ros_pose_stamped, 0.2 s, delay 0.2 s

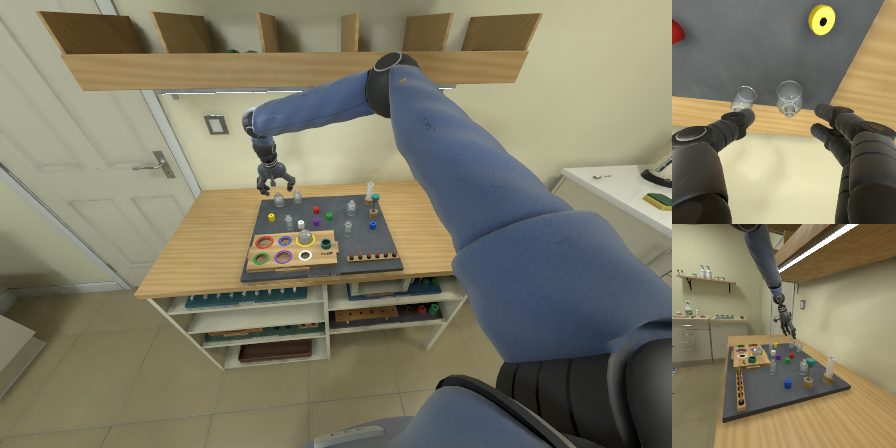R 1043 -84 119, 39 -9 -92, 21 98 0, 77, tips 0 -50 177, 15 49 178, -15 49 178. Base. Head -20 41. Camera 138 -32 674, 70 -26 -66, -34 -94 0
pose: {position: {x: 1.0434, y: -0.0844, z: 0.1185}, orientation: {x: 0.103, y: 0.974, z: -0.023, w: 0.202}}
gripper: {position: 0.0768}
thumb: {thumb_x: 0.0000, thumb_y: -0.0503, thumb_z: 0.1767}
index: {index_x: 0.0152, index_y: 0.0492, index_z: 0.1782}
middle: {middle_x: -0.0152, middle_y: 0.0489, middle_z: 0.1780}
base: {forward: 0.0000, left: 0.0000, turn_left: 0.000}
head: {pan: -0.352, tilt: 0.718}

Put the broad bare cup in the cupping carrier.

pose: {position: {x: 1.0646, y: -0.0803, z: 0.1124}, orientation: {x: 0.103, y: 0.972, z: -0.024, w: 0.212}}
gripper: {position: 0.0772}
index: {index_x: 0.0152, index_y: 0.0495, index_z: 0.1782}
base: {forward: 0.0000, left: 0.0001, turn_left: 0.000}
